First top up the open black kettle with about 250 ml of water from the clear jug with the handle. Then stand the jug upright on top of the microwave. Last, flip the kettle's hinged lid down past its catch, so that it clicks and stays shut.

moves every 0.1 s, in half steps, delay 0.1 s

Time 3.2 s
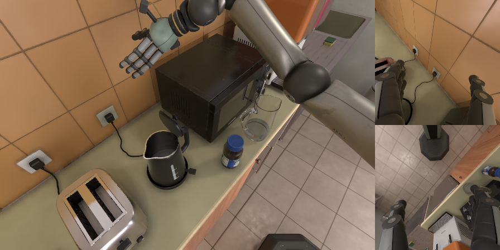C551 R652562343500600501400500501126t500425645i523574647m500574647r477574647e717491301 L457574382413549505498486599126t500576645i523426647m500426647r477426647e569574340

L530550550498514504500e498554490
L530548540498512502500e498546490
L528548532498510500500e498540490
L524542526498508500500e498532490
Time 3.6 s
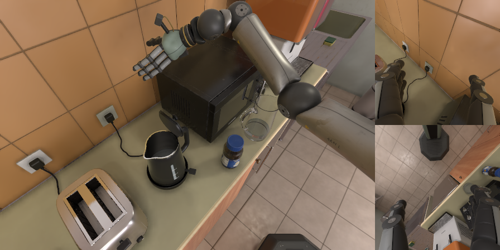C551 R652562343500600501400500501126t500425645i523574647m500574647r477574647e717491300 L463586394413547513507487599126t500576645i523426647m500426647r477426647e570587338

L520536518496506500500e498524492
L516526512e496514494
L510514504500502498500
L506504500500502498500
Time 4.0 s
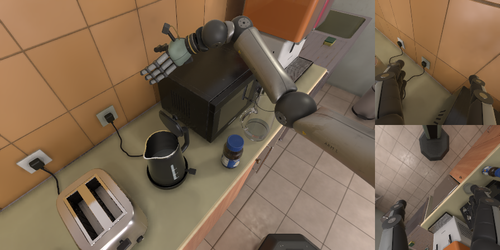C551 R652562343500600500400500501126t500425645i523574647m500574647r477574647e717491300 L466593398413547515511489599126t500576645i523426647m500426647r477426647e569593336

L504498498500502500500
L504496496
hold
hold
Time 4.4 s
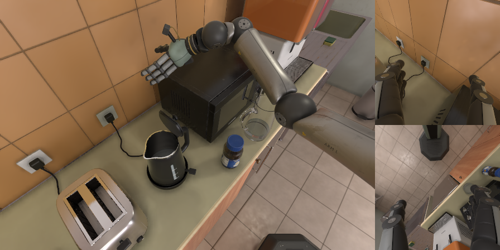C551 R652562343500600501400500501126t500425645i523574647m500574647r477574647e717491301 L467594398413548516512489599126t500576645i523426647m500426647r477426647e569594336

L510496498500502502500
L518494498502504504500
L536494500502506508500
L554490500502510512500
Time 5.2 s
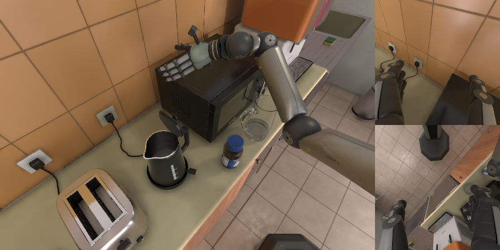C551 R652562343500600500400500501126t500425645i523574647m500574647r477574647e717491300 L486592400411534530527488595126t500576645i523426647m500426647r477426647e579611331

L602502491504518518500e538572450
L600504487504518518500e538564448
L600510483504516516500e540560446
L598512481504516514500e538554444
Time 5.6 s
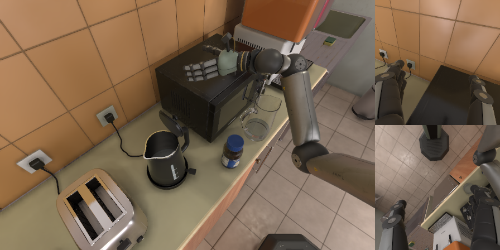C551 R652562343500600500400500501126t500425645i523574647m500574647r477574647e717491301 L508593398412520544543490590126t500576645i523426647m500426647r477426647e589628319

L598516477504514512500e539550442
L596518473502514510500e537544440
L596522471502514510500e537540438
L594526469502512508500e535538434
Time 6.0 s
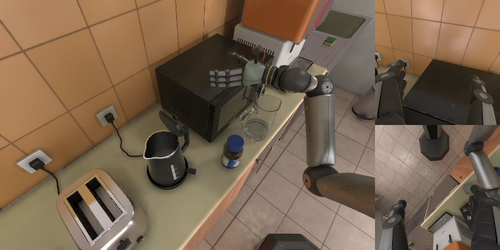C551 R652562343500600500400500501126t500425645i523574647m500574647r477574647e717491300 L529596393417512554553492584126t500576645i523426647m500426647r477426647e597639306

L594532467502512508500
L590534467500512508500
L588538465500510506500
L586540463500510504500
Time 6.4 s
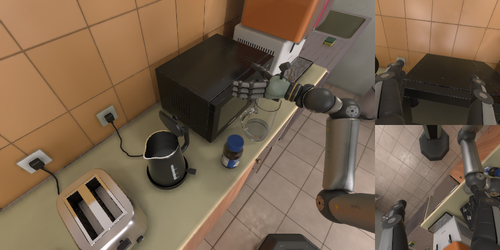C551 R652562343500600500400500501126t500425645i523574647m500574647r477574647e717491301 L550604386421507561561495579126t500576645i523426647m500426647r477426647e605647290

L582544463500510504500e521518428
L580548463500508504500e515514428
L576552463500508502500
L574556463500508502500
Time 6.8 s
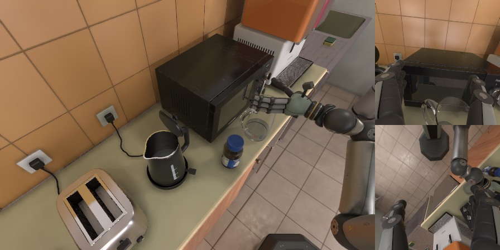C551 R652562343500600500400500501126t500425645i523574647m500574647r477574647e717491301 L568614378426505567567497575126t500576645i523426647m500426647r477426647e611652273

L572564465498508502500
L568568467498508502500
L562574469500508500500
L554578472500508500500e494498450
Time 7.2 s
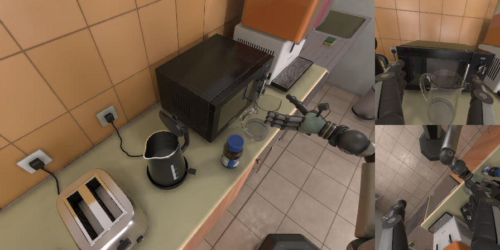C551 R652562343500600500400500501126t500425645i523574647m500574647r477574647e717491301 L583629371430505571571498570126t500576645i523426647m500426647r477426647e614652257

L546582478498508502500e488498460
L534582486498508502500
L526574492500506502500
L516562496500504502500
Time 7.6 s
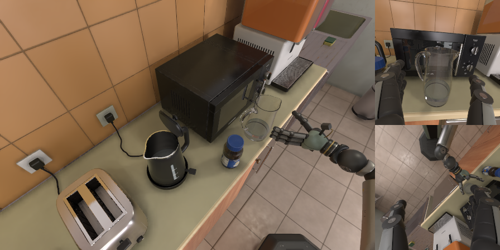C551 R652562343500600500400500501126t500425645i523574647m500574647r477574647e717491301 L593647367434504575575499566126t500576645i523426647m500426647r477426647e612652247

L510546498500504500500
L504528500500504500500
L500512498
L500504498
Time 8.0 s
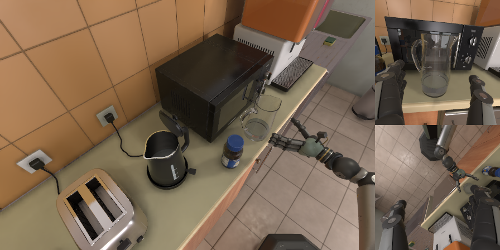C551 R652562343500600500400500501126t500425645i523574647m500574647r477574647e717491301 L594656367436504577577500564126t500576645i523426647m500426647r477426647e611652245

hold
hold
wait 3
L500496496
hold
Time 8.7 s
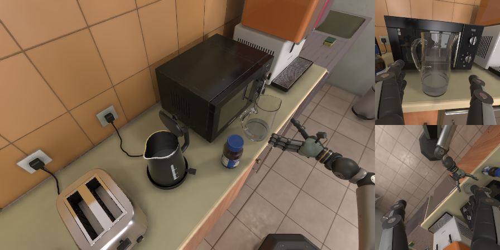C551 R652562343500600500400500501126t500425645i523574647m500574647r477574647e717491301 L595656367436504577577500564126t500576645i523426647m500426647r477426647e611652245

hold
L496498502
L492500510
L484502520500498500500
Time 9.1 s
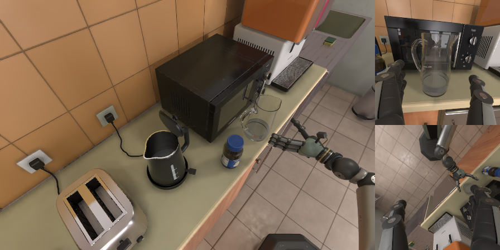C551 R652562343500600501400500501126t500425645i523574647m500574647r477574647e717491301 L594656367436504577577500564126t500576645i523426647m500426647r477426647e611652245

L474502528
L468502536500498500500
L466504538500498500500
L464504540500496500500e486504544
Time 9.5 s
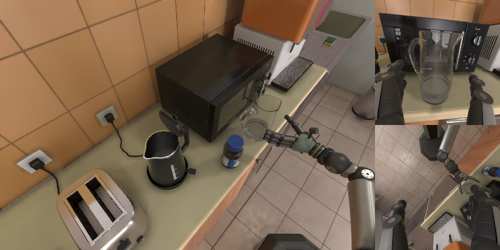C551 R652562343500600501400500501126t500425645i523574647m500574647r477574647e717491301 L589656374435504576576500565126t500576645i523426647m500426647r477426647e610653250

L464506540
L468504536500498500500
L472502532500498500500
L482500522
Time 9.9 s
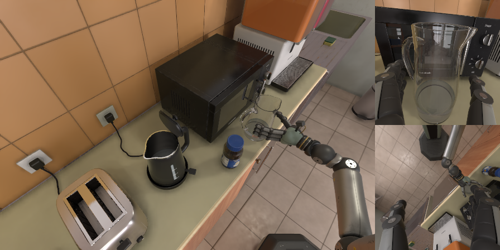C551 R652562343500600501400500501126t500425645i523574647m500574647r477574647e717491301 L581658383433504574574500567126t500576645i523426647m500426647r477426647e607653259

L490500510
L496500504
hold
hold
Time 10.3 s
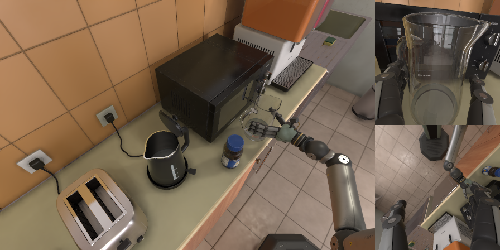C551 R652562343500600500400500501126t500425645i523574647m500574647r477574647e717491301 L578659386433504574574500567126t500576645i523426647m500426647r477426647e606653262

hold
Lt500496500i500504500m500504500r500504500
Lt500495500i500505500m500505500r500505500
Lt500495500i500505500m500505500r500505500
Lt500496500i500504500m500504500r500504500
Lt500496500i500505500m500505500r500505500
hold
Lt500497500i500504500m500504500r500504500
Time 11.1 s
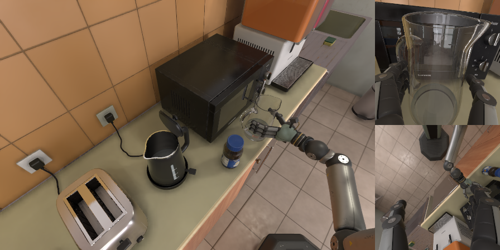C551 R652562343500600500400500501126t500425645i523574647m500574647r477574647e717491301 L578659387433504574574500567116t500568645i523435647m500435647r477435647e606653262

Lt500497500i500504500m500504500r500504500
Li500504500m500504500r500501500
Lt500497500i500504500m500504500r500499500
Lt500497500i500504500m500499500
Lt500497500i500504500m500499500
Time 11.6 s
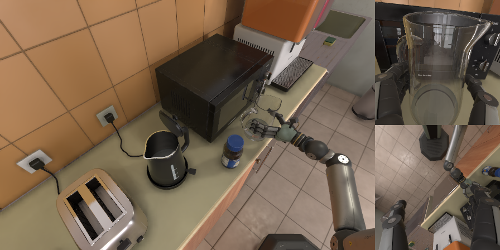C551 R652562343500600500400500501126t500425645i523574647m500574647r477574647e717491301 L578659386433504574574500567107t500564645i523441647m500439647r477436647e606653262

Lt500497500i500504500
Lt500497499i500499500
Lt500497499
hold
Lt500498500
Lt500498500
Lt500502500
Lt500489502i500507501m500507501r500507502
Lt500475501i500514502m500514502r500514503
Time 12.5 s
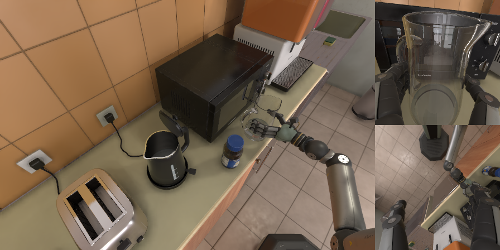C551 R652562343500600500400500501126t500425645i523574647m500574647r477574647e717491301 L578659387433504574574500567104t500560645i523440647m500438647r477435647e606653262

Lt500465499i500519502m500519502r500519503
Li500518501r500518502
Lt500467498i500518501m500518502
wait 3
L500488496
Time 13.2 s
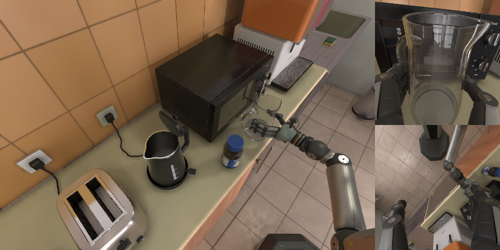C551 R652562343500600500400500501126t500425645i523574647m500574647r477574647e717491301 L578658387433504574574500567099t500556646i523442647m500440647r477438648e606653262

L500478496500498500500
L498456496
L496434496502498502500
L492418488502494504500
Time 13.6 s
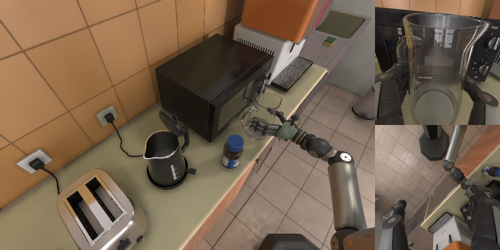C551 R651562343500600500400500501126t500425645i523574647m500574647r477574647e717491301 L578654386432505573573500568099t500556646i523442647m500440647r477438648e607653262

L490402484502492504500e506498520
L484396480500490504500e508498526
L474398476500486504500e514496532
L466406468500480504500e524494532
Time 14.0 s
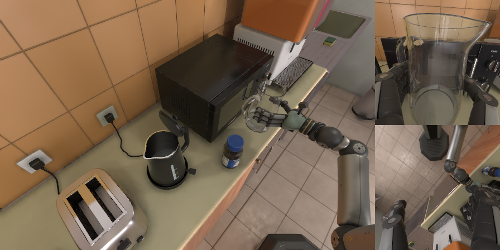C551 R652562343500600500400500501126t500425645i523574647m500574647r477574647e717491301 L575637383428504570570501572099t500556646i523442647m500440647r477438648e608653265

L460412460500476506500e522492534
L454420454498474508500e514492536
L450428448496472510500e510494536
L444436444496470510500e506494534
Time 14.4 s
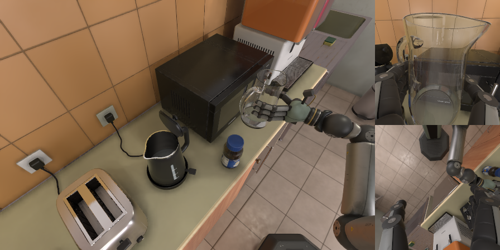C551 R652562343500600500400500501126t500425645i523574647m500574647r477574647e717491301 L564617374416502555555505584099t500556646i523442647m500440647r477438648e612651271

L441444439494468510500e500494532
L441452437492468512500e494494528
L439460435492468512500e494496522
L439466433492468512500e498498514
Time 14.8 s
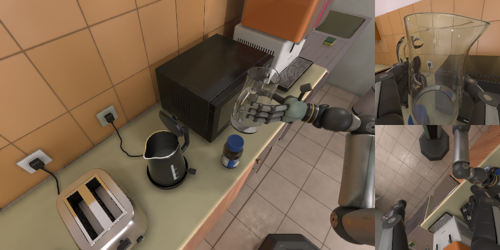C551 R652562343500600500400500501126t500425645i523574647m500574647r477574647e717491301 L550607360406498533533513594099t500557646i523442647m500440647r477438648e612650277

L437470429488468512500e494500510
L437476431486470512500e496500504
L435478429486470512500e500500498
L437482429482472512500e500502494
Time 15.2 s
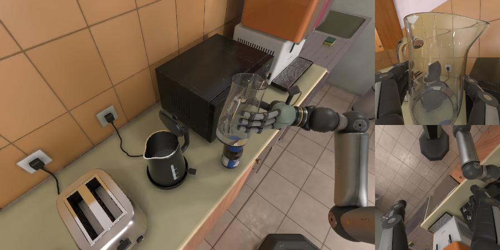C551 R651562343500600500400500501126t500425645i523574647m500574647r477574647e717491301 L535602345401492511509523597099t500557646i523442647m500440647r477438648e611650279

L437486427480474512500e496504490
L435490427478474512500e492506486
L433492429476476512500e494504484
L433496431474480512500e480508476
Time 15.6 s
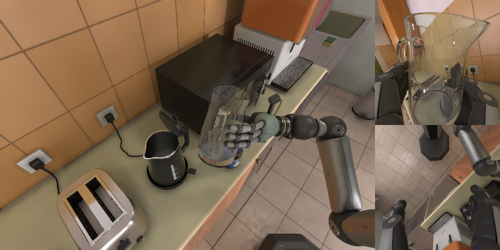C551 R651562343500600500400500501126t500425645i523574647m500574647r477574647e717491301 L520600329402484493487538592099t500557646i523442647m500440647r477438648e611651277

L429500429472482512500e462512468
L427502433470484510500e468510468
L425506437468486510500e466508462
L425512441468488510500e450508450
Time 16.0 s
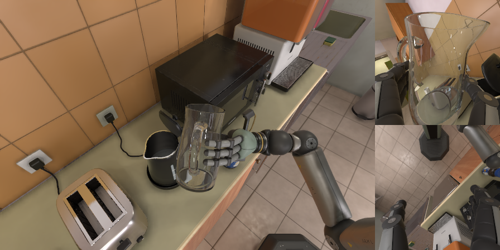C551 R651562343500600500400500501126t500425645i523574647m500574647r477574647e717491301 L503601315405475484472554579099t500557646i523443647m500441647r477439648e605653270

L422518445466492508500e439506441
L418522453466494508500e437502437
L416526457466496508500
L418528465468498506500
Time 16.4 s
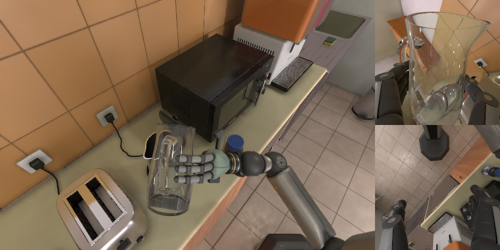C551 R651562343500600500400500501126t500425645i523574647m500574647r477574647e717492301 L487606305407466485465568564099t500558646i523443648m500441648r477439648e594654258

L424530471470500504500
L436526479476500504500
L452518486482500504500
L468510490486500504500
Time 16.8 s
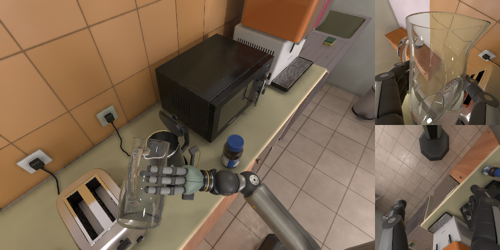C551 R651562343500600501400500501126t500425645i523574647m500574647r477574647e717492301 L469614300409460493461579548099t500558645i523444648m500442648r477440648e583652249

L482504494490502502500
hold
hold
hold
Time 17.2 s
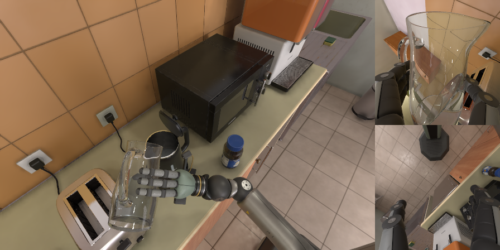C551 R651562343500600500400500501126t500425645i523574647m500574647r477574647e717492301 L465617299409459495461581544099t500558645i523444648m500442648r477440648e580651247

hold
L502492496
hold
hold
